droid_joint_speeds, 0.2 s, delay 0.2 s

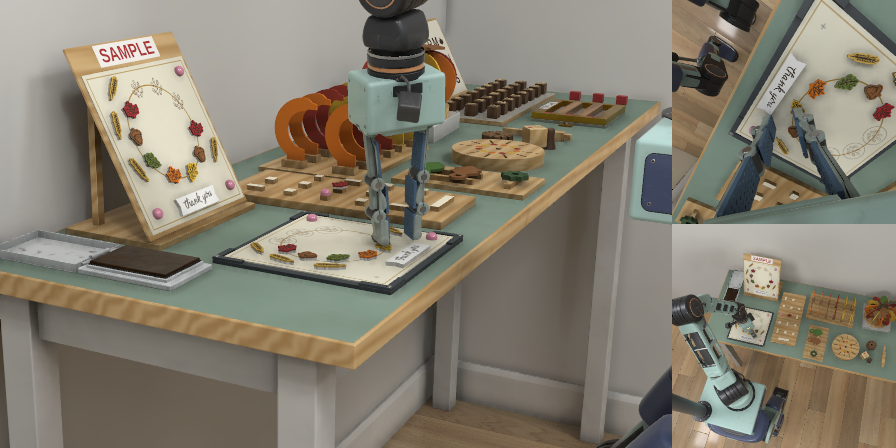R joints -46 34 -34 130 27 25 33, 383 67 36, 1 -13 -99, 66 75 -9, 28. Torso joints 335. Base. Camera -104 1221 401, 42 -86 -28, -90 -45 2

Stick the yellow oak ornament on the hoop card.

[-0.07, -0.06, -0.07, 0.01, -0.06, 0.07, 0.05, 0.80, 0.000, 0.000, 0.000, 0.00]
